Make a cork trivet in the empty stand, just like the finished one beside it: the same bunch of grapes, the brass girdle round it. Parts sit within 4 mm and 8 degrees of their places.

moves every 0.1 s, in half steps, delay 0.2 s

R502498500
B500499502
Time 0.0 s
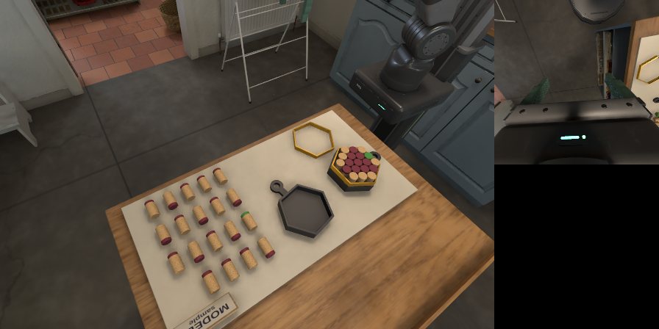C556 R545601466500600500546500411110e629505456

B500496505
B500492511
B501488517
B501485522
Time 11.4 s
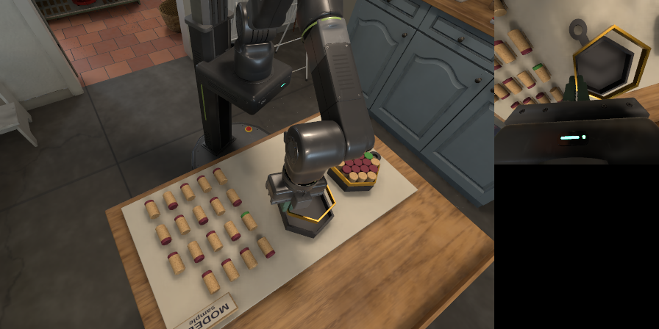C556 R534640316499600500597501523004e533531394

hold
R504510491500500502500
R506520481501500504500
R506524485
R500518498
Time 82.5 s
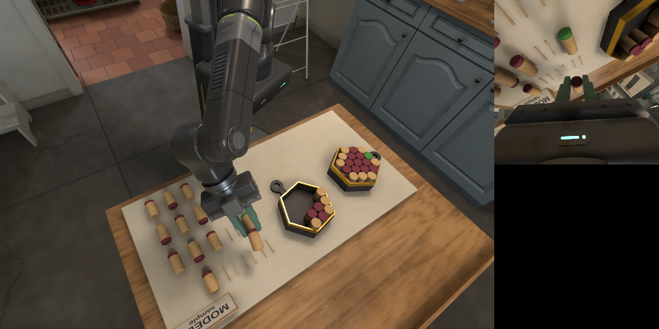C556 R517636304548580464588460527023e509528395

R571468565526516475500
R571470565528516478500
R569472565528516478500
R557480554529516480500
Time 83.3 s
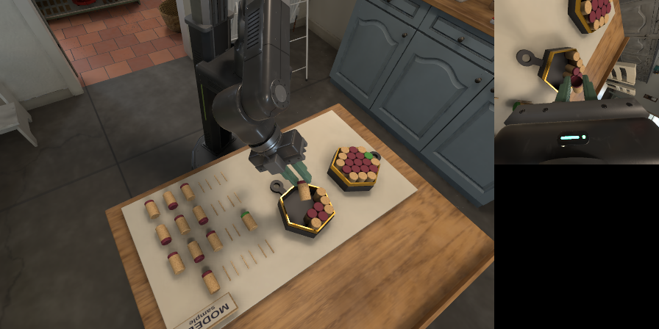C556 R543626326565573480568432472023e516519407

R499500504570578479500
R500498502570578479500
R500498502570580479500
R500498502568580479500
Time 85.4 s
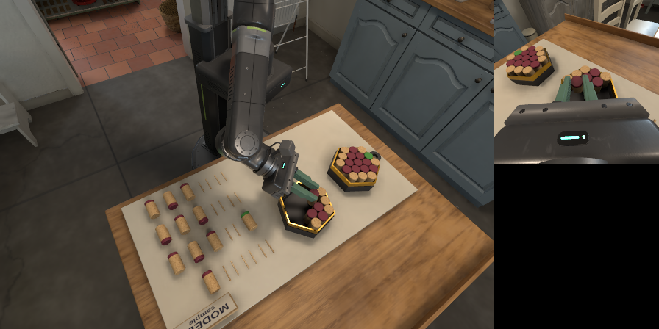C556 R552640324584548474471500404023e511532391

R502506502500500500508
R502502502
hold
hold
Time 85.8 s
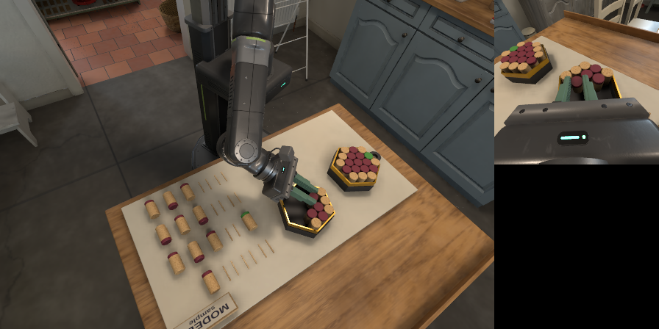C556 R552641324584548474471500404033e511533389

hold
hold
hold
R500480502491498514500
R492466500482494527506
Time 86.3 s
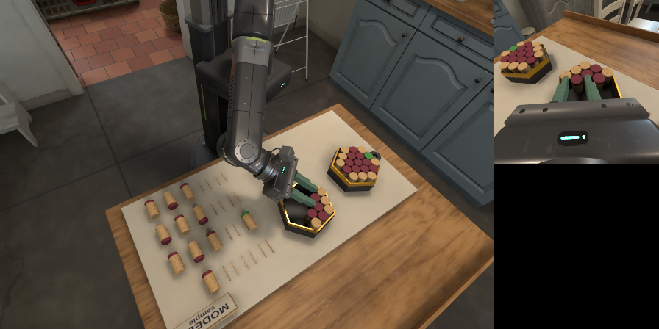C556 R552641324584548474471500404031e511533389

R458472488478492532500
R416490473478492532500
R399498465478492532500
R401500465480490532500
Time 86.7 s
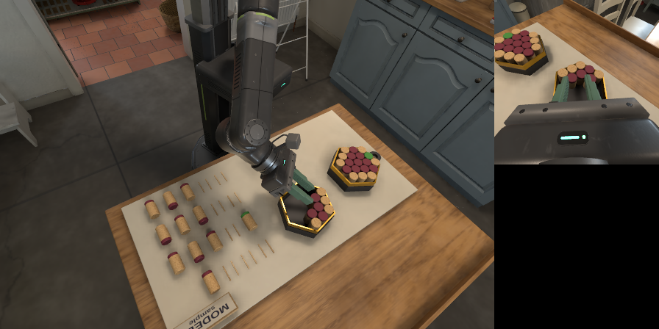C556 R543637320573561470478480405032e511527396

R403500466482490533500
R399504465482490533500
R395506466484488533500
R393508463486488534500
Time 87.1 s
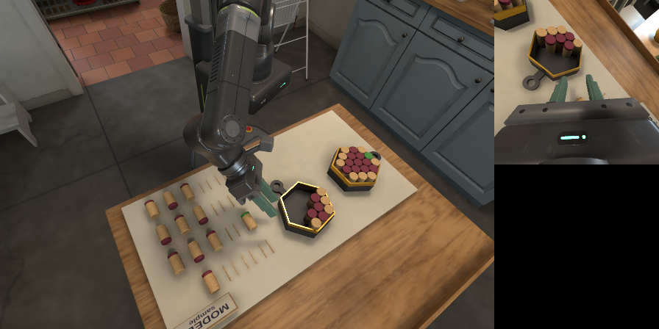C556 R521637312560573466493462408037e506528396

R395510464486486534500
R397512464486486534500
R401514465488486534500
R409514469490484535500
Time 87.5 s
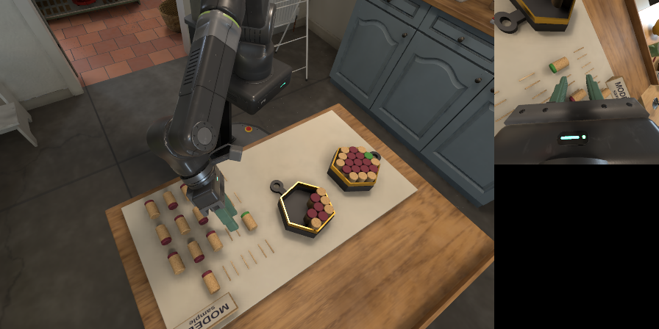C556 R498639304544582463513454412037e500532393

R422514474492484535500
R441512480490480535500
R470508489484458535500
R492502498479436536500
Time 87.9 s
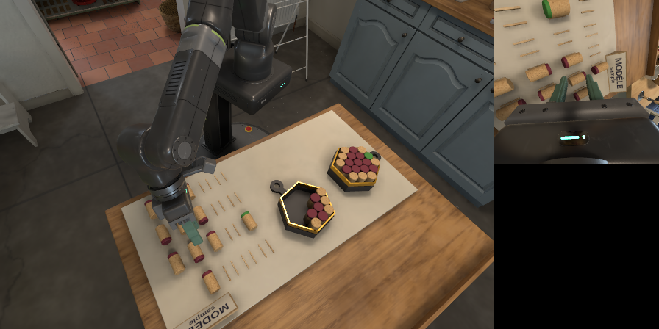C556 R479643297526589462542454422037e497536389

R502500502480424534500
R502498502480422534500
R500498502478422534500
R502498502478422534500
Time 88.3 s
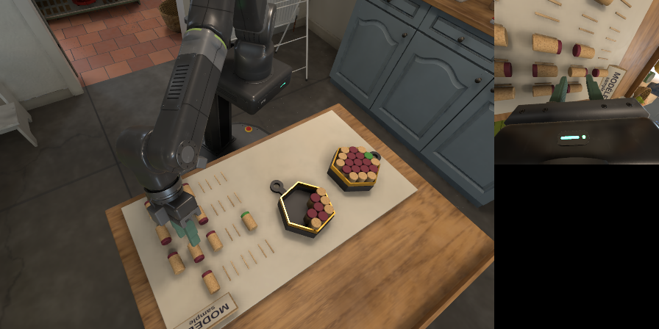C556 R479643297524589462586462467037e497536389

R502498502480422534500
R502498500480422534500
R502498500478422534500
R500498502480426532500
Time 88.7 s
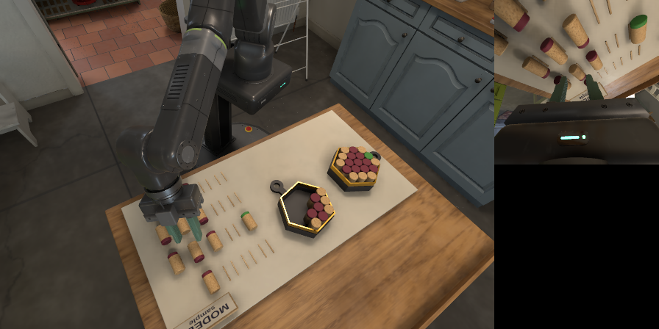C556 R479643297524589462596483520037e497536389

R499498504487454520500
hold
hold
R502498500500500500500
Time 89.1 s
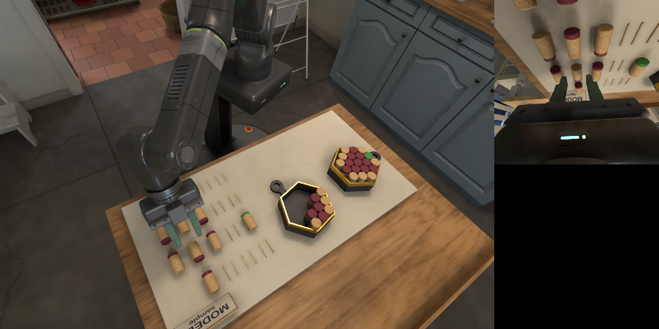C556 R479643297524589461585500553037e497536389

R502502500498500500500
R502526502487500493500
R500548502477500484500
R500544502482500488500
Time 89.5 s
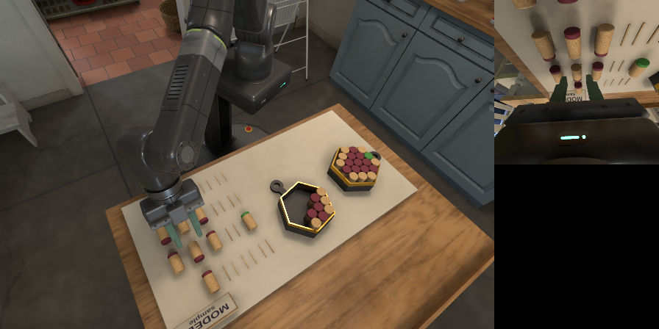C556 R479647297528585456585500553037e496537388

R499528504
R502510502
hold
hold
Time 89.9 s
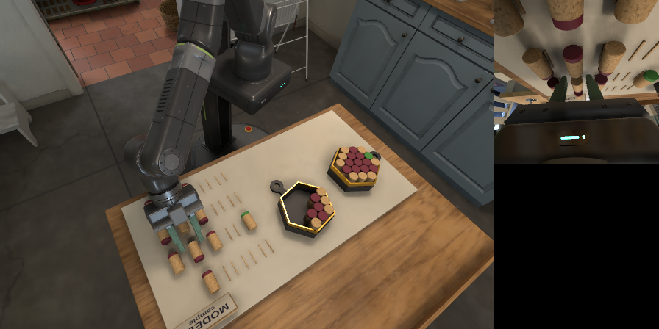C556 R479653297531582451585500553037e493540387

R502498502500500500464
hold
hold
hold
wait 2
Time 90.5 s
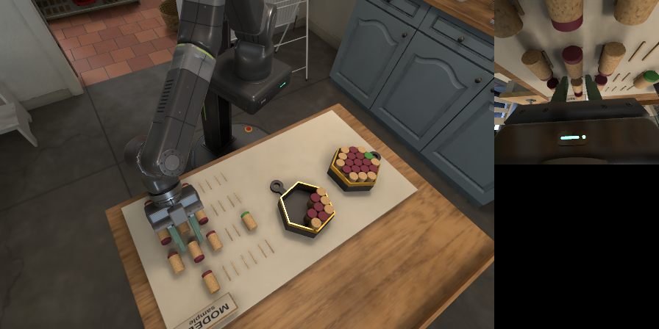C556 R479652297531582451585500553023e493540387

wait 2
R500474502509508490500
R505450503516516477500
R538444513519518471500
R575452521521518472500
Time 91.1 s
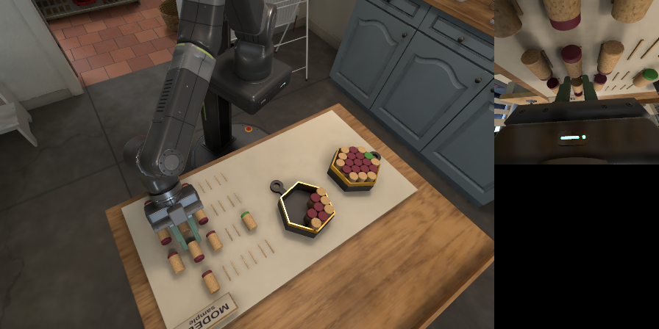C556 R479649297533582454587493549023e492538388

R593456525522518474500
R595460526522518474500
R593462525522518474500
R592464527524516475500
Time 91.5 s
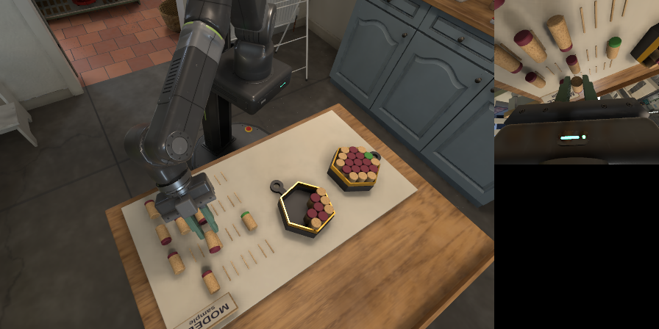C556 R495639301544581461589468533023e500532392

R592464527524516475500
R590466527526516475500
R590468527528516478500
R589472524528516478500
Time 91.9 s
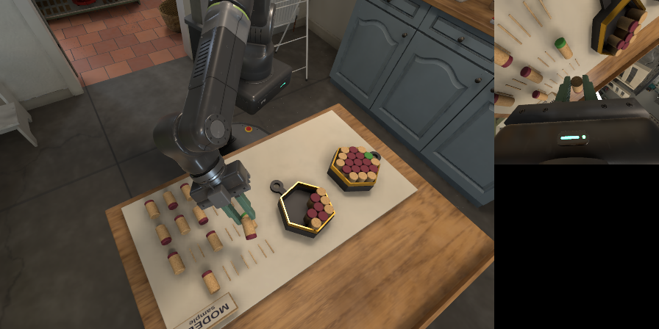C556 R515631307554578469584447514023e507527396

R575478521527516480500
R554488516531520480500
R528494511544542477500
R509498504561566477500
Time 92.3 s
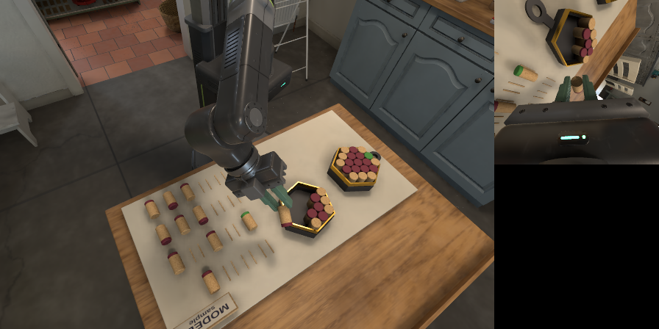C556 R534626312564574479573433486023e512526398

R500498502569576477500
R500498502570578479500
R500498502570580479500
R502498502568580479500
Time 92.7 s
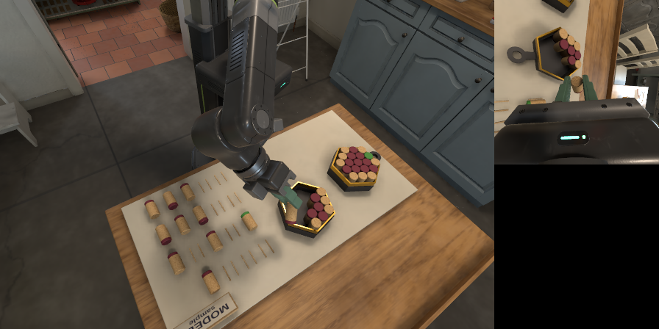C556 R535626312566573481543443431023e512526397

R500498502568580479500
R499498504566574480500
R499498504542546487500
hold
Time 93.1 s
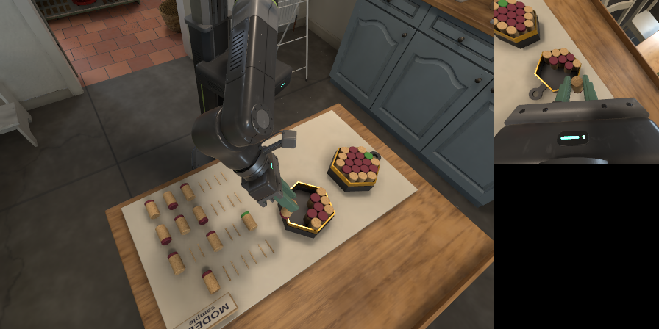C556 R535626312565573480484487402023e512526397

hold
hold
R523506497495500485500
R545512492490500471500
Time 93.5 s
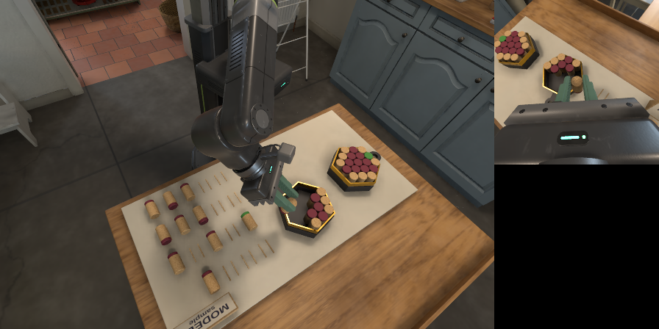C556 R535626312565573480471500404023e512526397

R541520491487500466500
R530524495487500466500
R515532499493500478500
R506540501
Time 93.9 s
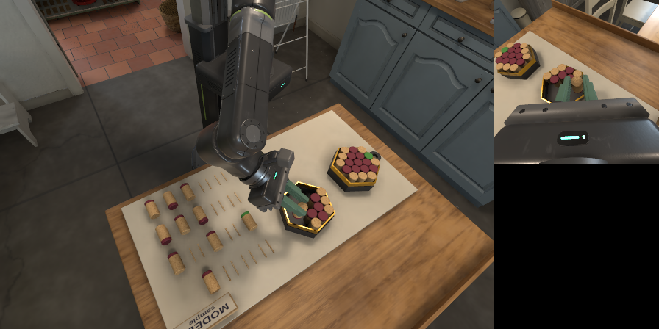C556 R543629310578557476471499404023e509532391

R504540501
R504536499
R504524499
R504514501500502500510
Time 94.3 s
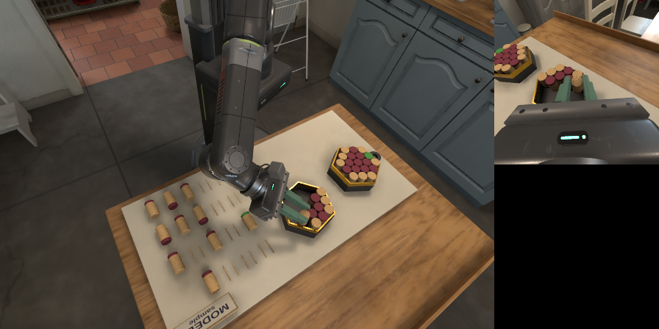C556 R544638309582551475471499404023e509538386

R502506502500502500508
hold
hold
hold
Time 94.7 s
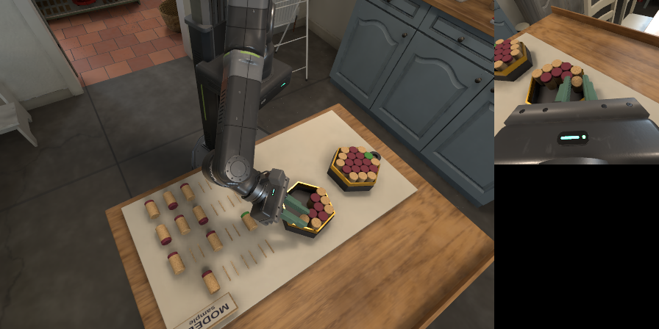C556 R545641309582551474470499404033e509539384

hold
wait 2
R500480502493498515500
R492466500485498531506
R455474498483498537500
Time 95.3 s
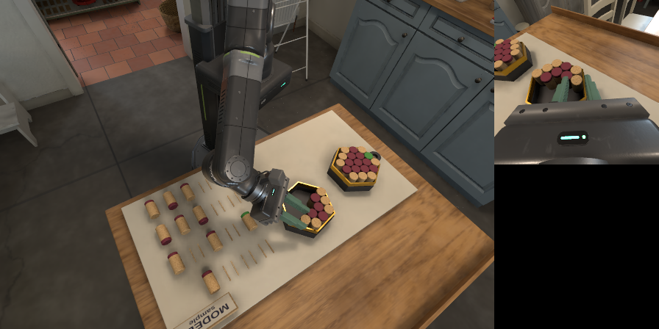C556 R545640309580554474471496404031e510537386

R411494494486498536500
R388504489486498536500
R387506491488496536500
R389508491490496537500
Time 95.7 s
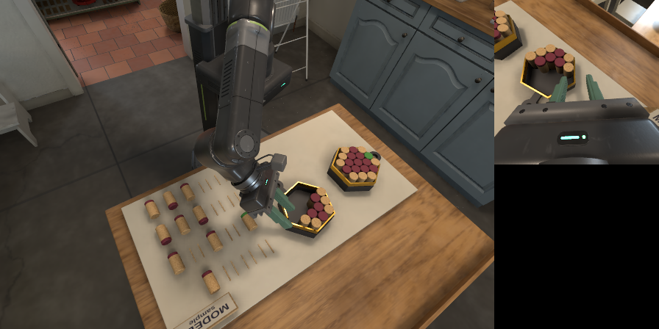C556 R529637307563570467476477405037e508530393

R389512491489494539500
R389514491489494539500
R394516490491494539500
R410516492494494537500
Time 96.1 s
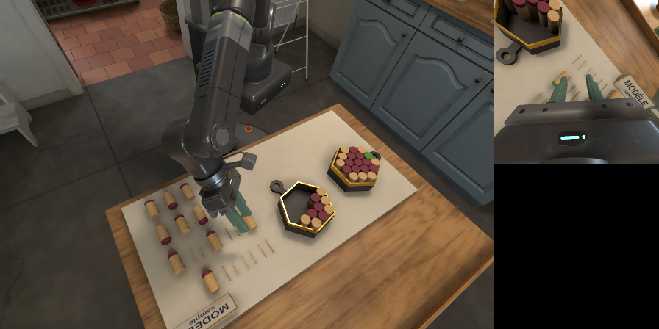C556 R501640305540584463491463407037e504530394

R433516495494486537500
R466510498484456542500
R489504502476422542500
R500498502474408541500
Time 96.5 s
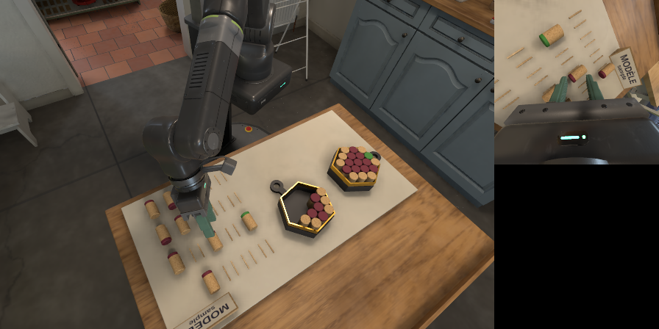C556 R489643303525589462516457411037e503531393

R502498502474404541500
R502498502474404543500
R502500502474404543500
R502498502474404541500
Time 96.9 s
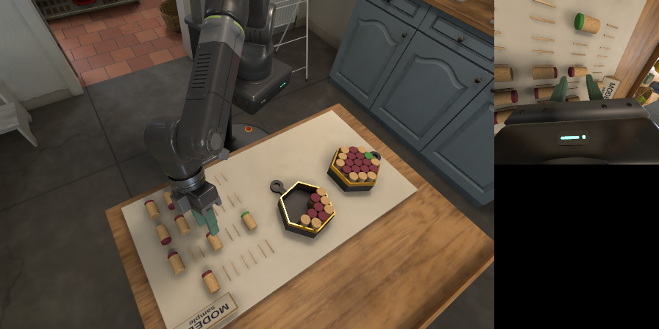C556 R489643303524589461580460456037e503531393

R500498502474404541500
R500498502474404541500
R502498502477410540500
R502498500484444525500
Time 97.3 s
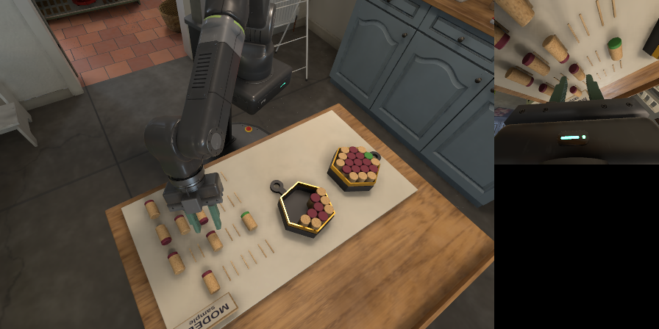C556 R489643303524589461595487530037e503531393

R502498500494480509500
R500500502
hold
hold
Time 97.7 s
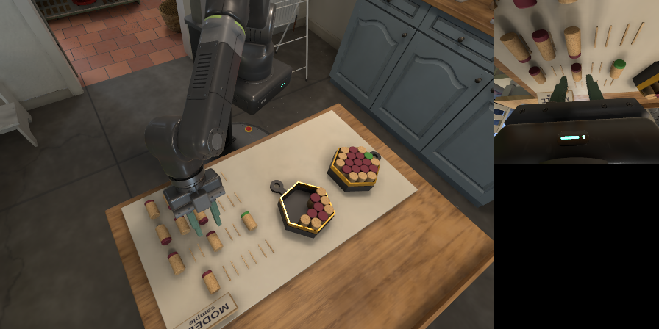C556 R489643303524589461585500553037e503531393

hold
R502524502488500491500
R502550502477500484500
R497546503482502490500
R500526502
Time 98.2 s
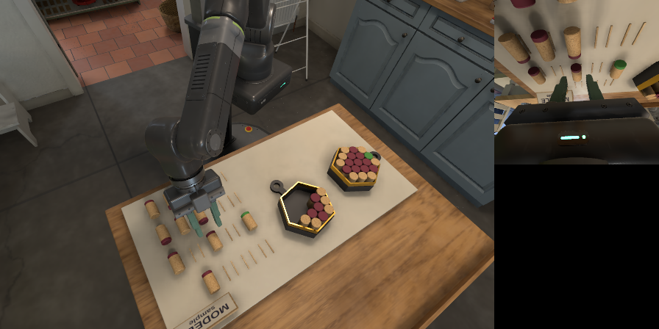C556 R489649303529584454585500553037e500533391

R502510502498500500500
hold
R500500502
R500500502500500500464
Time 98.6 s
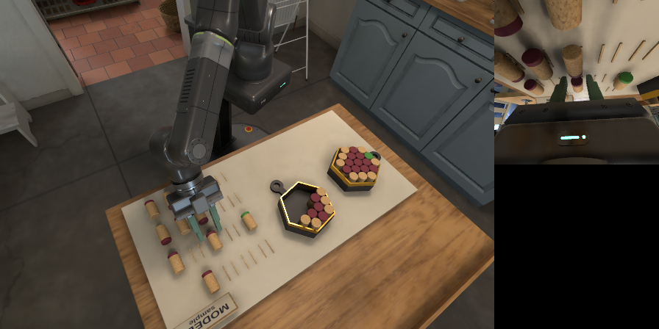C556 R489652303530582451585500553037e498535390

hold
R502498502
hold
hold
hold
